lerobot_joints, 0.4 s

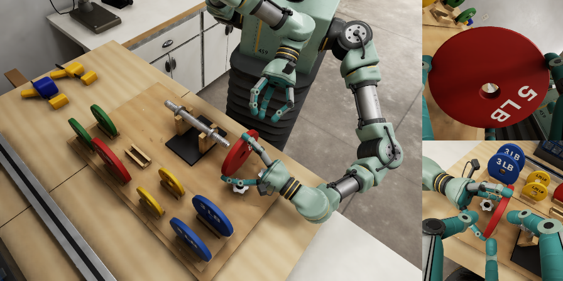R joints 129 -4 -100 127 -142 109 20, 421 75 211, 79 2 -62, -12 -98 -18, 47, tips 0 -31 146, 27 16 146, -28 14 146. L joints 57 37 -60 78 -49 83 -113, 505 55 113, -23 -97 5, 1 5 100, 142, tips 0 81 146, 73 -50 142, -72 -48 143. Torso joints 477. Base. Camera 913 159 738, -53 -26 -81, -46 89 1
{"right_j1.pos": 129.3, "right_j2.pos": -4.4, "right_j3.pos": -99.9, "right_j4.pos": 126.7, "right_j5.pos": -141.7, "right_j6.pos": 109.4, "right_j7.pos": 19.6, "right_grip.pos": 33, "right_thumb_x.pos": 0.0, "right_thumb_y.pos": -31.4, "right_thumb_z.pos": 146.4, "right_index_x.pos": 27.3, "right_index_y.pos": 15.6, "right_index_z.pos": 146.5, "right_middle_x.pos": -28.4, "right_middle_y.pos": 14.0, "right_middle_z.pos": 146.3, "left_j1.pos": 56.7, "left_j2.pos": 36.5, "left_j3.pos": -60.1, "left_j4.pos": 77.8, "left_j5.pos": -49.2, "left_j6.pos": 82.6, "left_j7.pos": -112.6, "left_grip.pos": 100, "left_thumb_x.pos": 0.0, "left_thumb_y.pos": 81.0, "left_thumb_z.pos": 145.5, "left_index_x.pos": 73.0, "left_index_y.pos": -49.5, "left_index_z.pos": 142.3, "left_middle_x.pos": -72.4, "left_middle_y.pos": -47.8, "left_middle_z.pos": 143.3, "t1.pos": 476.8, "forward.pos": 0.0, "left.pos": 0.0, "turn_left.pos": 0.0}

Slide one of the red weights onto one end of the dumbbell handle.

{"right_j1.pos": 133.3, "right_j2.pos": -1.9, "right_j3.pos": -95.6, "right_j4.pos": 127.4, "right_j5.pos": -135.7, "right_j6.pos": 110.1, "right_j7.pos": 15.1, "right_grip.pos": 33, "right_thumb_x.pos": 0.0, "right_thumb_y.pos": -30.8, "right_thumb_z.pos": 145.9, "right_index_x.pos": 27.4, "right_index_y.pos": 15.4, "right_index_z.pos": 146.5, "right_middle_x.pos": -27.6, "right_middle_y.pos": 15.0, "right_middle_z.pos": 146.8, "left_j1.pos": 58.0, "left_j2.pos": 35.1, "left_j3.pos": -61.5, "left_j4.pos": 79.3, "left_j5.pos": -50.9, "left_j6.pos": 80.0, "left_j7.pos": -109.7, "left_grip.pos": 98, "left_thumb_x.pos": 0.0, "left_thumb_y.pos": 57.7, "left_thumb_z.pos": 150.5, "left_index_x.pos": 32.4, "left_index_y.pos": -18.8, "left_index_z.pos": 150.9, "left_middle_x.pos": -31.9, "left_middle_y.pos": -18.4, "left_middle_z.pos": 151.3, "t1.pos": 477.1, "forward.pos": 0.1, "left.pos": 0.0, "turn_left.pos": 0.0}
